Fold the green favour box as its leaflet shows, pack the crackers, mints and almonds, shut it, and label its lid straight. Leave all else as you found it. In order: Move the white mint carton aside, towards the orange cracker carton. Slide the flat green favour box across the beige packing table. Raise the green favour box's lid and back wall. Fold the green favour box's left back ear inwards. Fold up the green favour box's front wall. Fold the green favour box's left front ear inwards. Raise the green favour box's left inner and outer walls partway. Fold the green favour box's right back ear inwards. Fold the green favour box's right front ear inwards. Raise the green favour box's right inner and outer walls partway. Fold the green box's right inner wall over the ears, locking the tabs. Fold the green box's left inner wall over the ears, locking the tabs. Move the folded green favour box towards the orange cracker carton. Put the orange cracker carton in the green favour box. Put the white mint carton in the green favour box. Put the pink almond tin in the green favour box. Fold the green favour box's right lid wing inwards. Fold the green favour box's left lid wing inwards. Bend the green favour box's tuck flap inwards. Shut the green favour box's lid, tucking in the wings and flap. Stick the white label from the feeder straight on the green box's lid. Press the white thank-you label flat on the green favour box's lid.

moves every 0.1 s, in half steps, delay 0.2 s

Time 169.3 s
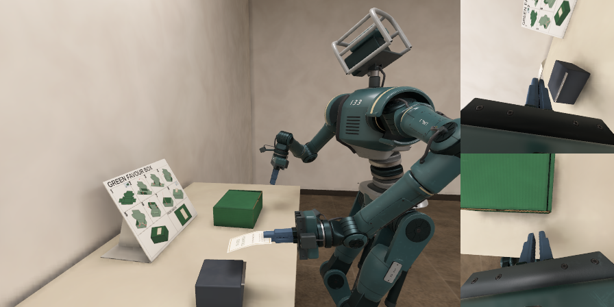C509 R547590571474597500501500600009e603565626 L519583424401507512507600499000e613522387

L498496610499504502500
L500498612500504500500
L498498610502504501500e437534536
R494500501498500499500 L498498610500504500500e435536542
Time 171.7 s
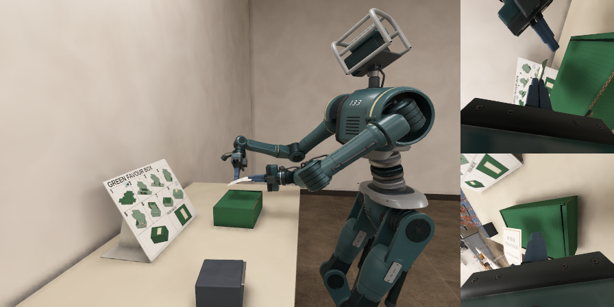C509 R505589578487579440521562576000e585561616 L518579557404507526506600498000e566556470

hold
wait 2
R499502502
hold
hold
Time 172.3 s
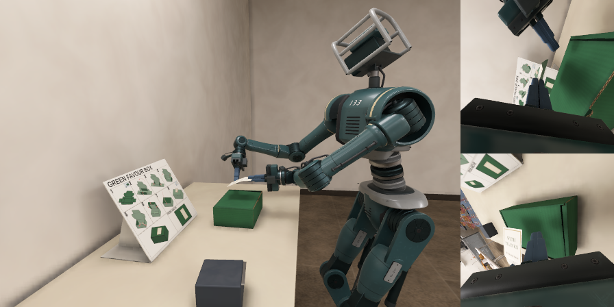C509 R505589578487579440521562576000e585561616 L518579557404507527506600498000e566556470

hold
L498528499
L497556501
L497564501498500496500
L500558500498500492500
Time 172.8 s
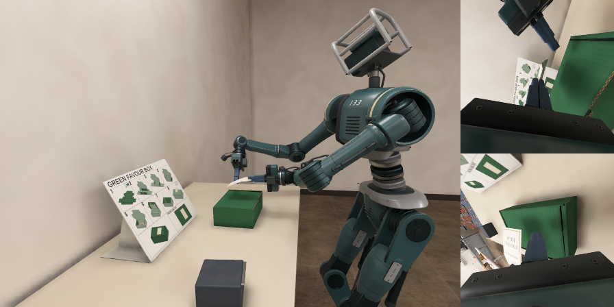C509 R505589578487579440521562576000e585561616 L518583557404507527506600498000e568559470

L498548499497500486500
R499500494 L500538500496500483500
R493506470 L498522499e499496502
R487514442
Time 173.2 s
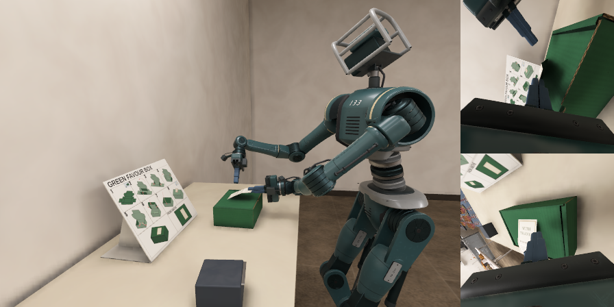C509 R505589578487579440521562576000e585561616 L518593557404512527512599496000e570561471

R482522427 L500500500
R482526427
R487534446
R492540471
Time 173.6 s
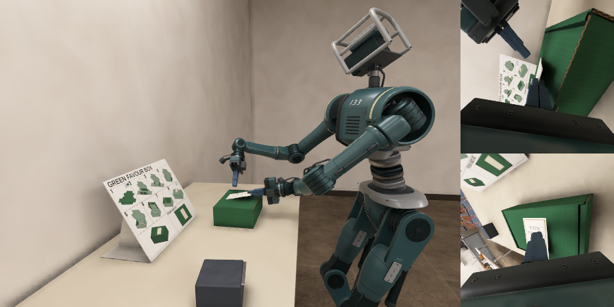C509 R502593566487579440521562576000e581563608 L518596557405517526516599495000e570561472

R498538492
R499528497 L500500500499500497514
R500516500 L500500500497500493500
L500500500496500488500
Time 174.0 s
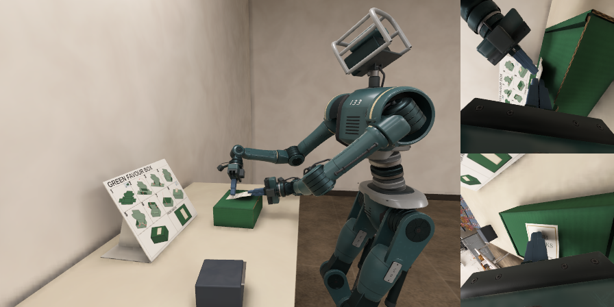C509 R500600560487579439521562576000e581564605 L518596557405517526516599495000e570561472

L500502500493500477500
L500502500493500467500
L503500499490500463500
L506500499490500463500
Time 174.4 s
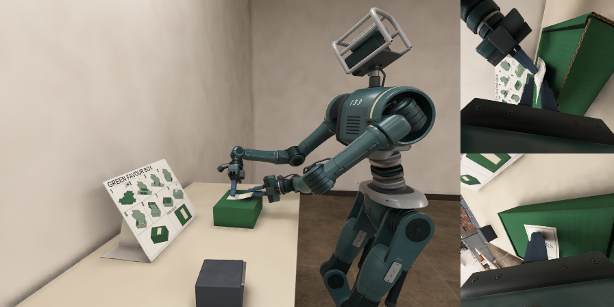C509 R500600560487578439521562576000e581564605 L518596557408529526528596492014e568559470

L517500496491500466500
L529498492492500469500e488486492
L538498489493500474500e491488492
L536496488495502478495
